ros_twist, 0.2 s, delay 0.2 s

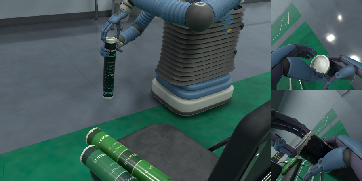R 687 -7 501, 17 98 6, 98 -17 -4, 64, tips 10 3 144, 23 84 141, 6 80 142, -10 82 137. L 671 -32 575, -7 -8 -99, -100 -3 8, 82, tips 19 -22 148, 23 -119 140, 6 -119 142, -11 -123 136. Camera 1385 1251 1080, -49 -71 -50, -84 53 7

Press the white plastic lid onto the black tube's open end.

right_twist: {linear: {x: 0.000, y: 0.000, z: 0.000}, angular: {x: 0.00, y: 0.00, z: 0.00}}
right_gripper: {position: 0.049}
right_thumb: {thumb_x: 0.000, thumb_y: 0.000, thumb_z: 0.000}
right_index: {index_x: 0.000, index_y: 0.000, index_z: 0.000}
right_middle: {middle_x: 0.000, middle_y: 0.000, middle_z: 0.000}
right_ring: {ring_x: 0.000, ring_y: 0.000, ring_z: 0.000}
left_twist: {linear: {x: 0.002, y: 0.003, z: 0.016}, angular: {x: 0.00, y: 0.00, z: 0.00}}
left_gripper: {position: 0.084}
left_thumb: {thumb_x: 0.000, thumb_y: 0.000, thumb_z: 0.000}
left_index: {index_x: 0.000, index_y: 0.000, index_z: 0.000}
left_middle: {middle_x: 0.000, middle_y: 0.000, middle_z: 0.000}
left_ring: {ring_x: 0.000, ring_y: 0.000, ring_z: 0.000}
